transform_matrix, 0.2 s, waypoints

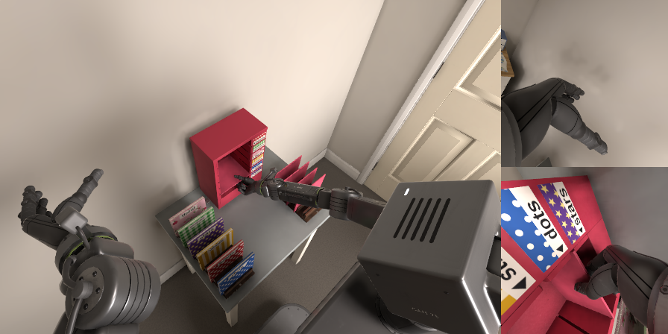R 674 -205 101, 91 39 15, 16 -1 -99, 1, tips 12 29 104, 17 43 106, 3 42 104, -8 33 51, -17 32 46. L 491 272 731, 86 -50 -12, -47 -86 21, 81, tips 13 10 103, 18 -89 104, 3 -89 105, -11 -90 102, -24 -88 86. Base. Camera 153 225 1076, 43 -42 -80, -66 -75 4
right matrix: 0.388 0.164 0.907 0.674 -0.919 -0.005 0.395 -0.205 0.070 -0.986 0.149 0.101; gripper: 0.001; thumb: 0.012 0.029 0.104; index: 0.017 0.043 0.106; middle: 0.003 0.042 0.104; ring: -0.008 0.033 0.051; little: -0.017 0.032 0.046
left matrix: 0.209 -0.472 0.856 0.491 0.122 -0.856 -0.502 0.272 0.970 0.209 -0.122 0.731; gripper: 0.081; thumb: 0.013 0.010 0.103; index: 0.018 -0.089 0.104; middle: 0.003 -0.089 0.105; ring: -0.011 -0.090 0.102; little: -0.024 -0.088 0.086
base: 0.000 0.000 0.000

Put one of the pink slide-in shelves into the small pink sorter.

right matrix: 0.387 0.166 0.907 0.675 -0.919 -0.004 0.393 -0.205 0.069 -0.986 0.151 0.101; gripper: 0.013; thumb: 0.012 0.022 0.104; index: 0.015 0.054 0.107; middle: 0.002 0.050 0.105; ring: -0.008 0.034 0.051; little: -0.017 0.032 0.047
left matrix: 0.208 -0.472 0.857 0.491 0.121 -0.857 -0.501 0.271 0.970 0.209 -0.121 0.731
